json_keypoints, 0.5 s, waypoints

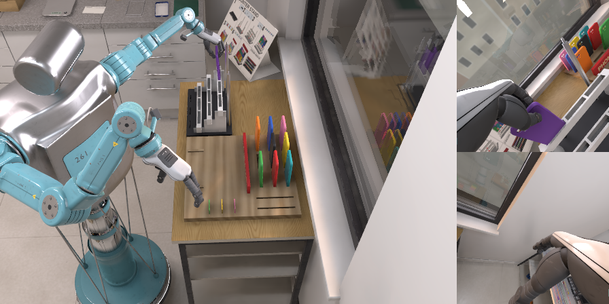R 538 -73 607, 0 0 -100, 100 0 0, 96, tips 15 -12 123, 21 106 124, 4 106 125. L 55 798 284, 10 5 -99, -89 -43 -11, 1, tips 16 -42 124, 20 -59 123, 5 -57 123. Base. Camera 989 -552 1466, -36 56 -75, 84 54 0
{"right": {"points": [538.3, -73.2, 726.6, 480.4, -73.0, 606.5, 596.4, -73.0, 606.6], "thumb": [15.0, -12.0, 123.1], "index": [21.2, 105.6, 124.3], "middle": [4.0, 106.3, 125.3]}, "left": {"points": [42.8, 791.4, 403.0, 45.5, 793.0, 282.6, 64.3, 802.1, 285.0], "thumb": [16.1, -41.9, 123.5], "index": [20.1, -59.0, 123.3], "middle": [4.8, -56.8, 123.4]}, "base": [0.0, 0.0, 0.000]}

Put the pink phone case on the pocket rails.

{"left": {"points": [42.7, 791.5, 402.9, 40.7, 790.7, 281.9, 69.0, 804.4, 285.5], "thumb": [15.6, -37.6, 124.5], "index": [20.9, -66.6, 124.3], "middle": [4.7, -63.6, 123.4]}, "base": [-0.1, 0.1, 0.000]}
